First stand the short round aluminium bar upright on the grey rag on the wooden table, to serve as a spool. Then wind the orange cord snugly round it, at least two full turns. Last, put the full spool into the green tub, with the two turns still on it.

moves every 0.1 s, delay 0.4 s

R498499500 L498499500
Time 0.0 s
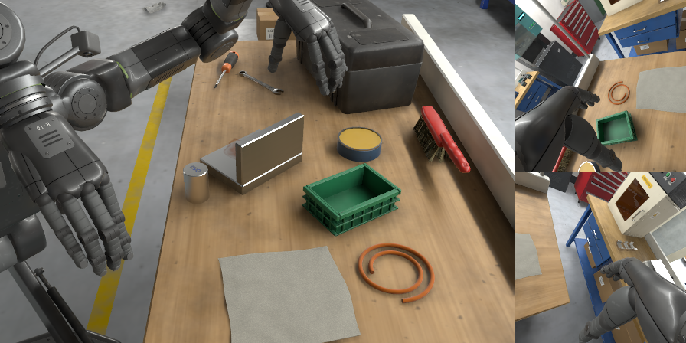C536 R454602368500600500573500432096t515488623i521606624m504606625r487607622l472604602e379567330 L519600461500600500427500568096t515512623i521394624m504394625r487393622l472396602e475606526

hold
L497498499501501499500
L496498498502503499500
L493498497503505498500
L491499497504506498500
L488499497504507498500e495495504
R499499500 L486499498505509498500e493491505
L484500499506510497500e492492506
L483501500508511497500e492492506
L482503502508512497500e489490507
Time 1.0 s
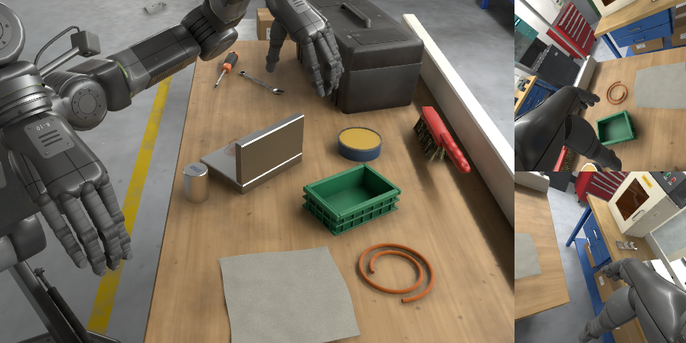C536 R454602368500600500573500432096t515488623i521606624m504606625r487607622l472604602e379567330 L517600460502600504431499572096t515512623i521394624m504394625r487393622l472396602e475604526

L481505504508512498500e487492509
L480507506507512499500e485493510
L480509508507512500500e484495511
L479510510506513501500e482498513
L478513512505513501500e480501514
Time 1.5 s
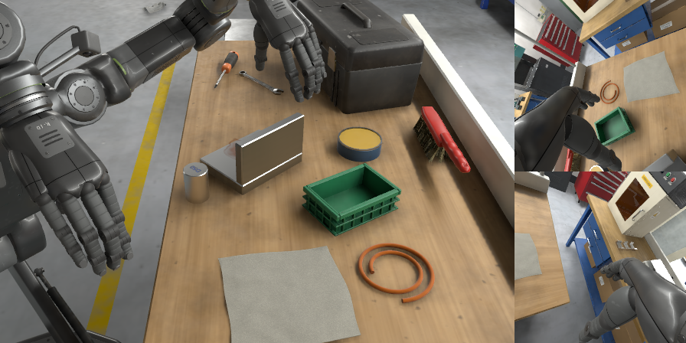C536 R454602368500600500573500432096t515488623i521606624m504606625r487607622l472604602e379567330 L510600460508599514444493583096t515512623i521394624m504394625r487393622l472396602e471599529

L477515513504512502500e478503515
L477517514503512503500e477506515
L477518513501511505500e478510514
L477520512500511505500e478513514
L477520510498511505500e479516513
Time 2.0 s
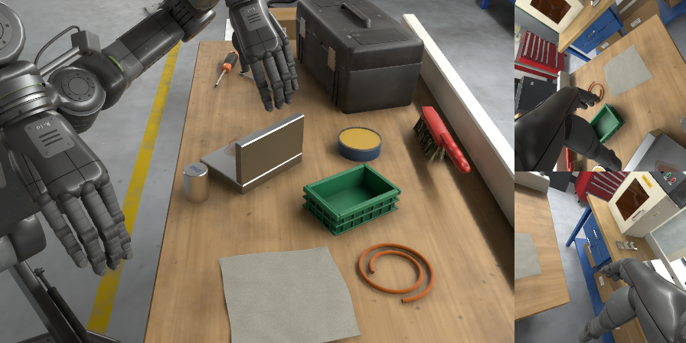C536 R454602368500600500573500432096t515488623i521606624m504606625r487607622l472604602e379567330 L500606465512597523463483591096t515512623i521394624m504394625r487393622l472396602e462597535

L477520507496511506500e480518512
L477520505495511506500e481520510
L478519502494511506500e484522508
L480517500494510505500e487522506
L481515498493510505500e488521505
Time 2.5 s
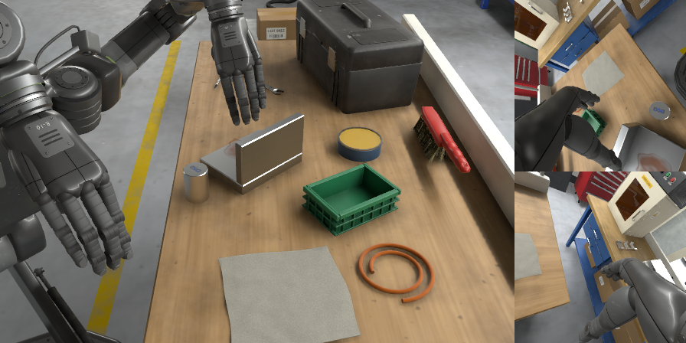C536 R454602368500600500573500432096t515488623i521606624m504606625r487607622l472604602e379566330 L489615471511597522483480596096t515512623i521394624m504394625r487393622l472396602e451603542

L483514498493509504500e488519504
L485511497493508504500e490517503
L487509496494506503500e492515502
L489506496496505502500e495512501
L492504497497504502500e498510500
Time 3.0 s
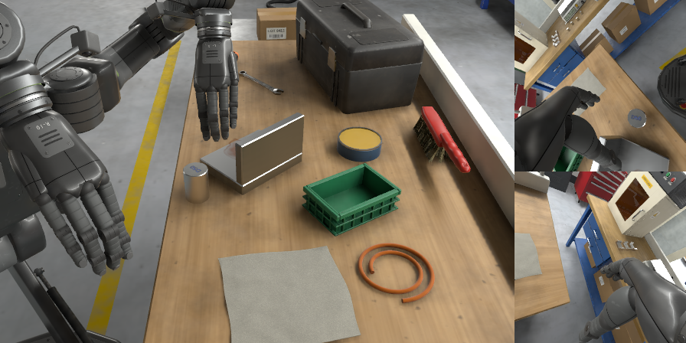C536 R454602368500600500573500432096t515488623i521606624m504606625r487607622l472604602e379567330 L479625472505599510502490599096t515512623i521394624m504394625r487393622l472396602e443613545

L495502498
hold
L499499499500500500500
hold
hold
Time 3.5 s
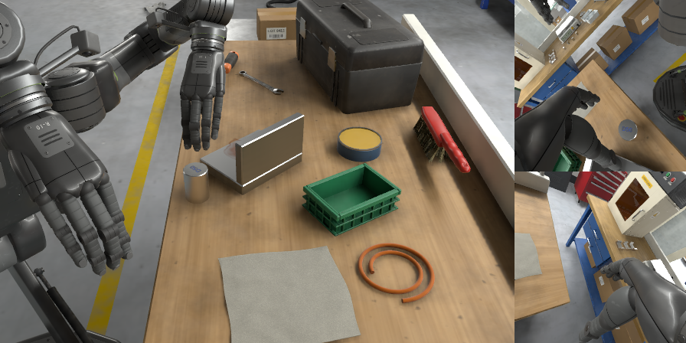C536 R454602368500600500573500432096t515488623i521606624m504606625r487607622l472604602e379567330 L473630470500600501513499599096t515512623i521394624m504394625r487393622l472396602e440620546

hold
hold
L499498499
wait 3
L498507499t500495501i500505501m500506500r500506500l500504502
L497517499t500489501i500511501m500511500r500511500l500508504
L495529499t500492501i500512501m500512500r500512500l500508504
L494537500t500494500i500505500m500505500r500505500
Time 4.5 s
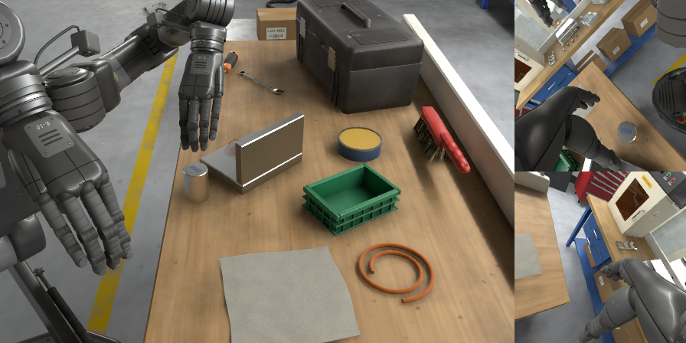C536 R454602368500600500573500432096t515488623i521606624m504606625r487607622l472604602e379567330 L473630470500600500514500599096t515512623i521394624m504394625r487393622l472396602e440620546

L494540500r500504500l501504502e474509505
L495537500t500491501i500503500m500502500e480508502
L497532499t500498500i500502500l500501501e484507502
L498529499t500492500i500503500e488504501
L499525499t500484500i500508501m500505500
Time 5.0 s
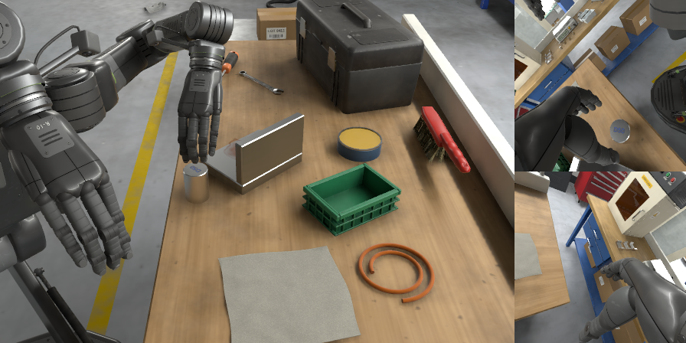C536 R454602368500600500573500432096t515488623i521606624m504606625r487607622l472604602e379567330 L471638470500600500514500599082t515503624i521406626m504405625r488405622l472403606e433622548

L499520499t500502500i500500499m500501500
L499512499i500498500
hold
Li500498500
hold
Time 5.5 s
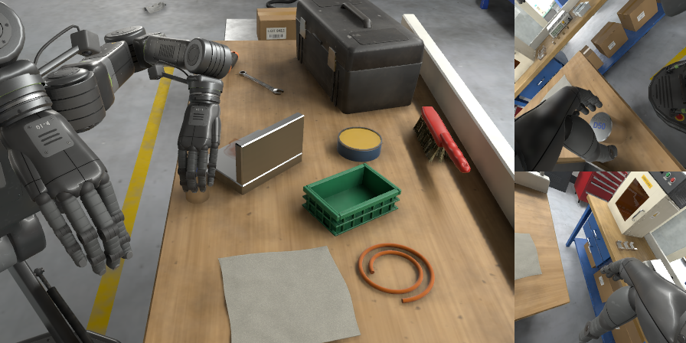C536 R454601368500600500573500432096t515488623i521606624m504606625r487607622l472604602e379566330 L470657470500600500514500599068t515492625i521410626m504408625r488407622l472407608e426624548

hold
Lt500496500i500505500m500505500r500505500l500505501
hold
Li500505500m500505500r500505500l500505501
Lt500497500i500505500m500505500r500505500l500501499
Lt500497500i500505500m500505500r500505500l499499499
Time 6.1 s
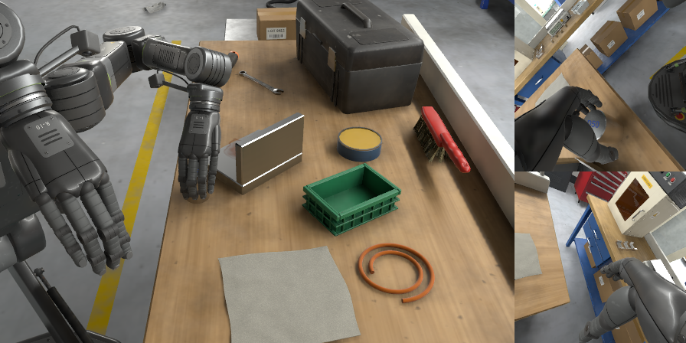C536 R454602368500600500573500432096t515488623i521606624m504606625r487607622l472604602e379567330 L470660470500600500514500599075t515498625i521408625m504408625r488407622l472408608e425624548

Lt500497500i500505500m500505500r500505500l499497498
Lt500497500i500505500m500505500r500505500l499496498
Lt500496500i500505500m500505500r500505500l499496498
Lt500496500i500505500m500505500r500505500l499492498
Lt500496500i500505500m500505500r500505500
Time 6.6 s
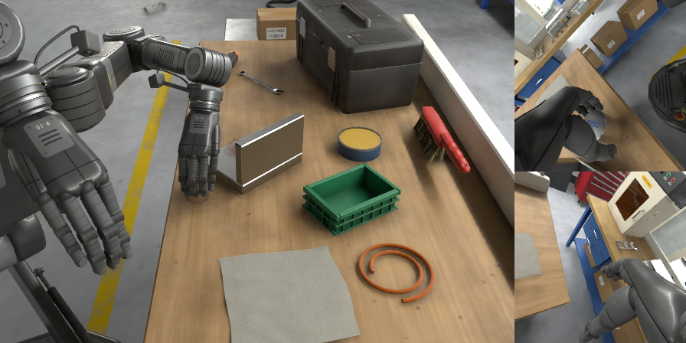C536 R454602368500600500573500432096t515488623i521606624m504606625r487607622l472604602e379567330 L470660470500600500514500599061t515493625i521417625m504417625r488416622l473418611e425624548

Lt500496500i500505500m500505500r500505500
Lt500496500i500505500m500505500r500505500
Lt500495500i500505500m500505500r500505500
Lt500495499i500502499m500501499r500506500
Lt501484498i500507499m500503499
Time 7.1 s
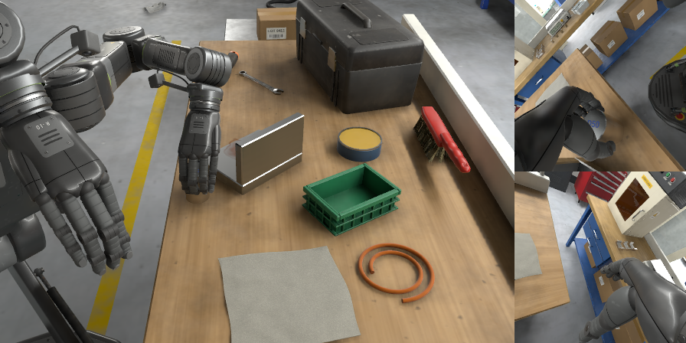C536 R454602368500600500573500432096t515488623i521606624m504606625r487607622l472604602e379567330 L470660470500600500514500599048t515488625i521424625m504424625r488423622l472411609e425624548

Lt502473494i500512497m500506498l500501500
Lt502471494i499515497m500508498
Lt502471493i499517496m500510497r500501500l500501500
Li499518496m500511497r500502500l500502501
hold
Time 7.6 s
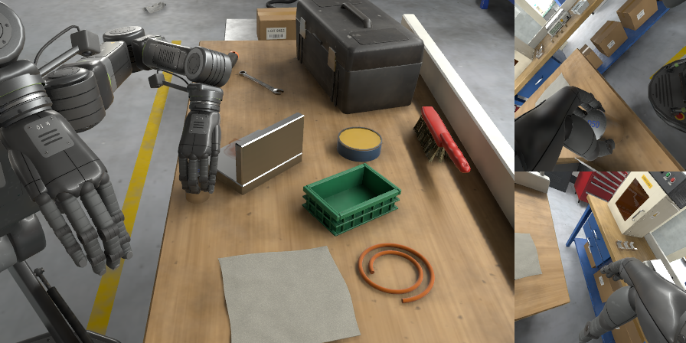C536 R454602368500600500573500432096t515488623i521606624m504606625r487607622l472604602e379567330 L470660470500600500514500599043t515485624i521427625m504427625r488431622l472410609e425624548

hold
L500491498l500499500
L500482495
L503474488500499499500
L506472480500498500500
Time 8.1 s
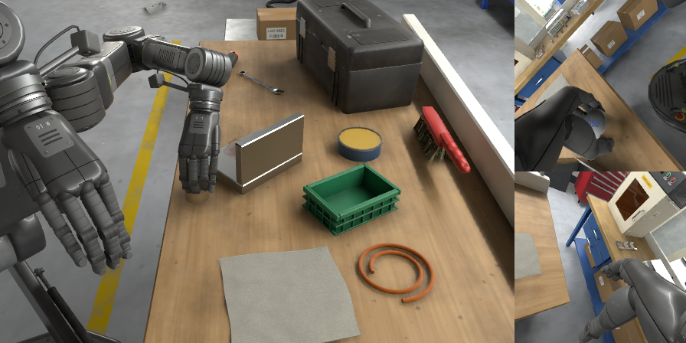C536 R454602368500600500573500432096t515488623i521606624m504606625r487607622l472604602e379567330 L470660470500600500514500599041t515483624i521427625m503427625r488433622l472412610e425624548

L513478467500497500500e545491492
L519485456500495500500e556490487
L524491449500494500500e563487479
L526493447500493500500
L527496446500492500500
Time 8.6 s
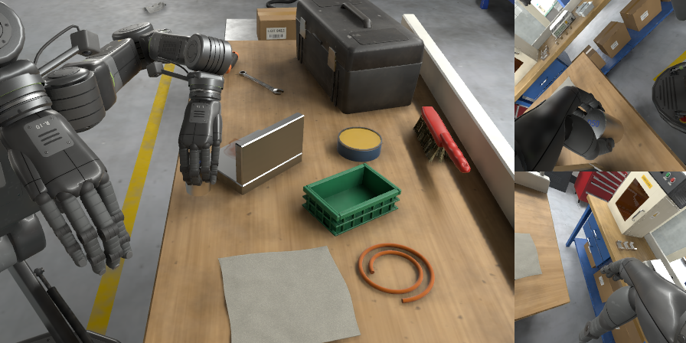C536 R454602368500600500573500432096t515488623i521606624m504606625r487607622l472604602e379567330 L472651465500600500512500599041t515483624i521427626m503427625r488433622l472412610e431622548

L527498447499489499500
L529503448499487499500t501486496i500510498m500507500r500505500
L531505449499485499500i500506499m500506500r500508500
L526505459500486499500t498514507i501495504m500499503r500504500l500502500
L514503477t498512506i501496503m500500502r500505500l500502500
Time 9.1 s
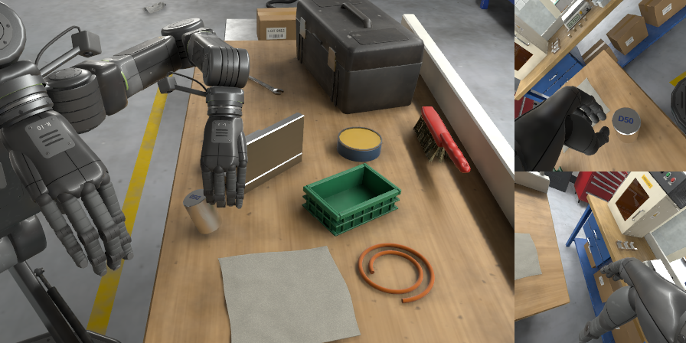C536 R454602368500600500573500432096t515488623i521606624m504606625r487607622l472604602e379567330 L484648440499600501501499600006t517460619i520442622m504436623r488433622l472412610e461616537

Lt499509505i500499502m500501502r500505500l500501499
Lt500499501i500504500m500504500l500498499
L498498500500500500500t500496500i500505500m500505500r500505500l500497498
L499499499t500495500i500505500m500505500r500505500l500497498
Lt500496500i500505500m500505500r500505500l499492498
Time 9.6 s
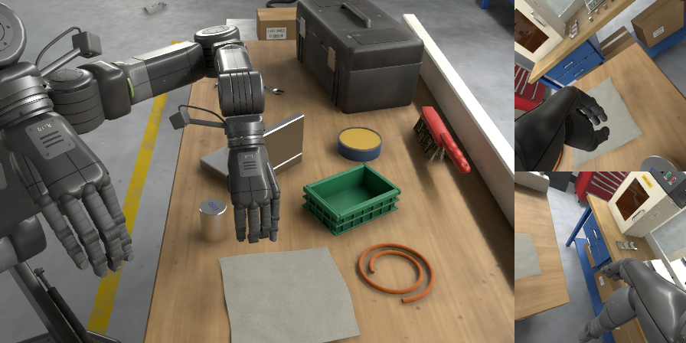C536 R454602368500600500573500432096t515488623i521606624m504606625r487607622l472604602e379567330 L495650421500600500482500598010t515466624i521441625m504440625r488441622l473417611e480613521

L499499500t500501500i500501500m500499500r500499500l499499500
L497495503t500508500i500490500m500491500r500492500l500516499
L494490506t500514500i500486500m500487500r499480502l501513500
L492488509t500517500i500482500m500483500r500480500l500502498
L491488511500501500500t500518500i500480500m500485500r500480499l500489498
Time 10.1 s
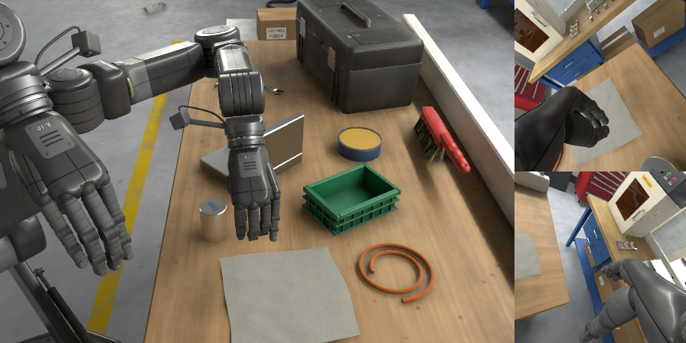C536 R454602368500600500573500432096t515488623i521606624m504606625r487607622l472604602e379567330 L495650421499600500482500598000t515461624i521448626m504447625r488448622l472415610e481613520

L489491514t500519500i500480500m500484500l500485499
L488493515500502500500t500519500i500480500m500482500r500483499l501487499
L487496516500502500500t500514500i500486500m500483500r500486500l501490499
L486498517500503500500m500489500
L486499517500503500500l500496499
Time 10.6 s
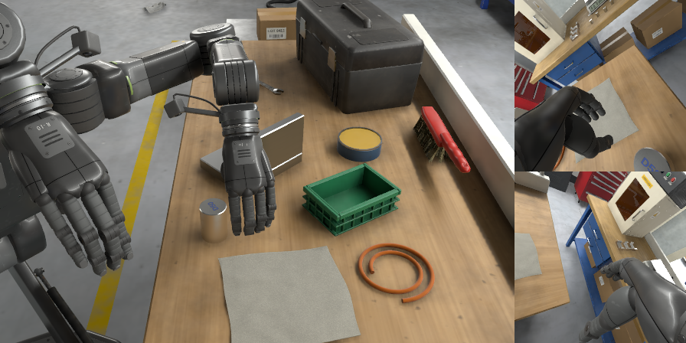C536 R454602368500600500573500432096t515488623i521606624m504606625r487607622l472604602e379567330 L493646425500600500482500598041t515482625i521425626m504426625r488423622l472420609e478613523

L486499517500503500500
L487499516500503500500
L487499516
L487499516500502500500
L488499515500502500500
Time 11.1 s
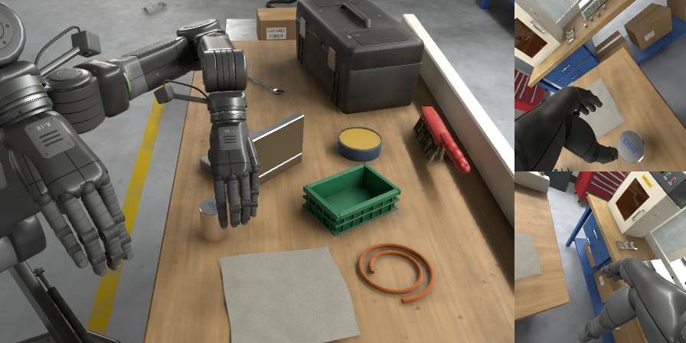C536 R454602368500600500573500432096t515488623i521606624m504606625r487607622l472604602e379567330 L487645433500600500487500599075t515498625i521408626m504408625r488408622l473407608e471614530

L491499510500502500500
hold
hold
hold
L499505499
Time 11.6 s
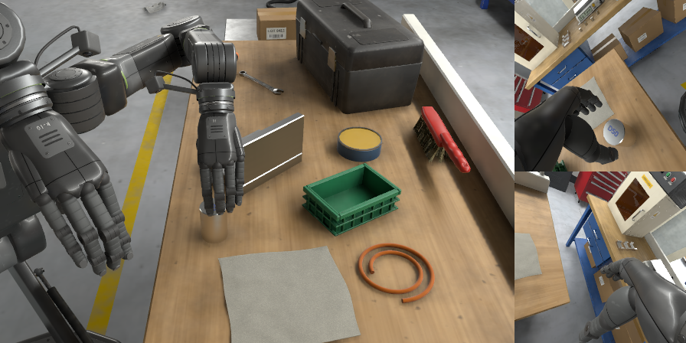C536 R454602368500600500573500432096t515488623i521606624m504606625r487607622l472604602e379567330 L481645441500600500490500600076t515499625i521408626m504408625r488408622l473406607e462615537

L497512499e497504502
L497518500
L497520500
L498521499
L498521499
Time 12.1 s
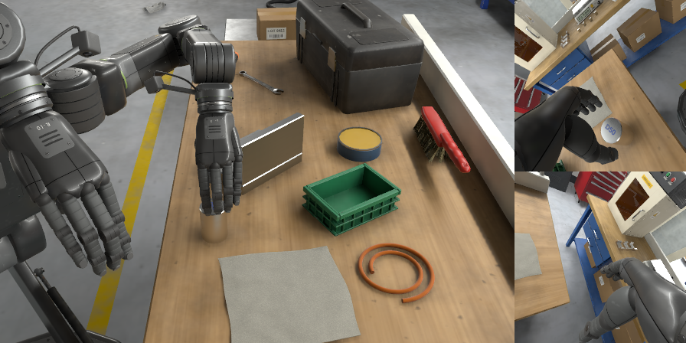C536 R454602368500600500573500432096t515488623i521606624m504606625r487607622l472604602e379567330 L480646441500600500491500600076t515499625i521408626m504408625r488408622l473406607e460615538

L499519499
L499517500
L499510500
hold
hold
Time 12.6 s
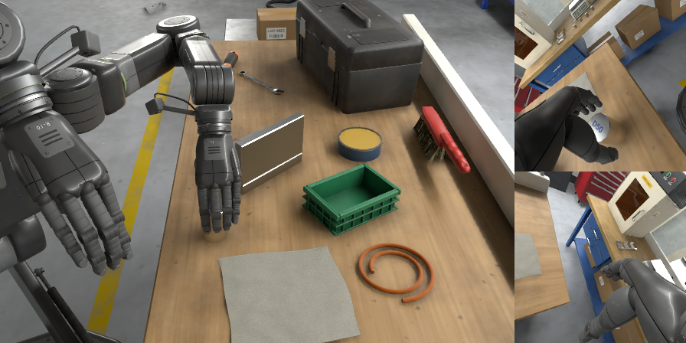C536 R454602368500600500573500432096t515488623i521606624m504606625r487607622l472604602e379567330 L480657441500600500491500600076t515499625i521408626m504408625r488408622l473406607e458615539

hold
Lt500496500i500504500m500505500r500505500l500510502
hold
Lt500496500i500504500m500505500r500505500l500508501
Lt500496500i500504500m500505500r500505500l500505500
Lt500496500i500504500m500505500r500505500l500505500
Lt500496500i500504500m500505500r500505500l500505500
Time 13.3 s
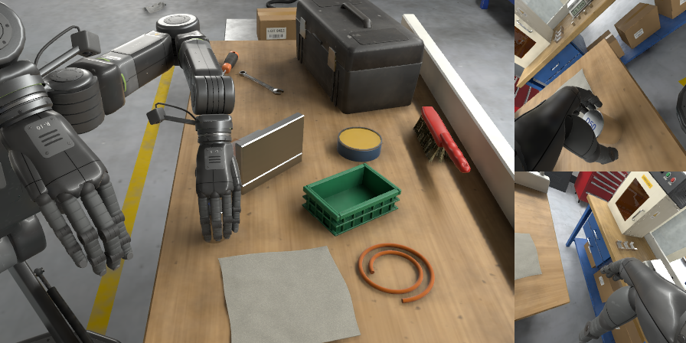C536 R454602368500600500573500432096t515488623i521606624m504606625r487607622l472604602e379567330 L480661441500600500491500600074t515498625i521408626m504409625r488408622l473408608e457615539

Lt500496500i500504500m500505500r500505500l500505500
Lt500496500i500504500m500505500r500505500l500505500
Lt500496500i500505500m500505500r500505500l500505500
Lt500496500i500505500m500505500r500505500l500505500
Lt500496500i500505500m500505500r500505500l500505500
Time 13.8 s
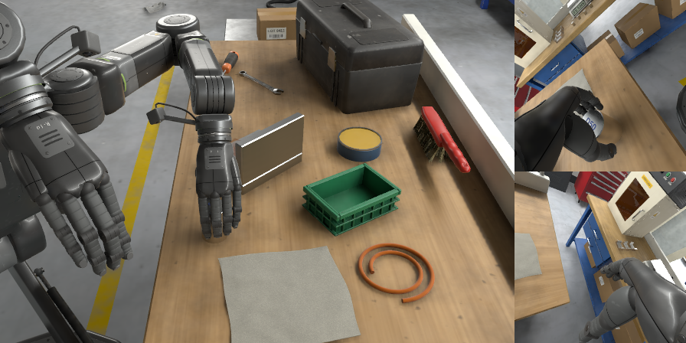C536 R454602368500600500573500432096t515488623i521606624m504606625r487607622l472604602e379567330 L480660441500600500491500600060t515492625i521415626m504417625r488417622l473420609e457615539

Lt500495500i500505500m500505500r500505500l500505500
Lt500495500i500506500m500500499r500505500l500505500
Lt500500499i500506500r500505500l500505500
Li500506500r500505500l500505500
Lt500491499i500504499m500503500r500502500l500497500
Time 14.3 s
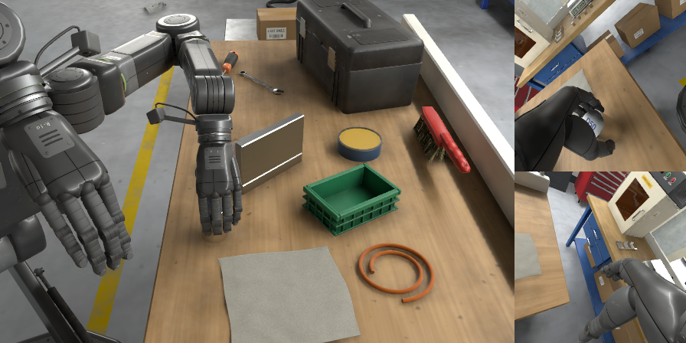C536 R454602368500600500573500432096t515488623i521606624m504606625r487607622l472604602e379567330 L480660441500600500491500600048t515486625i521422626m504424625r488424622l473428609e457615539

Lt502474495i500510497m500507499l500495500
Lt503460489i499517495m500510498
Lt504460487i499520494m501511497
Lt503461487i499523494m501514497r500501500l500501500
Li499523493m501514496r500506498
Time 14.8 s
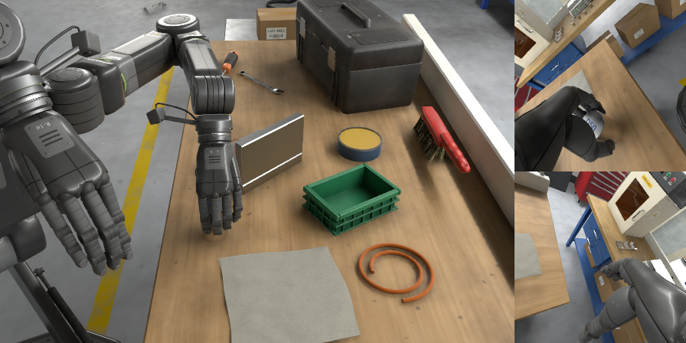C536 R454602368500600500573500432096t515488623i521606624m504606625r487607622l472604602e379567330 L480660441500600500491500600045t515486624i521428626m504424625r488432622l472434609e457615539

hold
hold
L500492499
L501485497
L506482490500498500500
L512484482500496500500
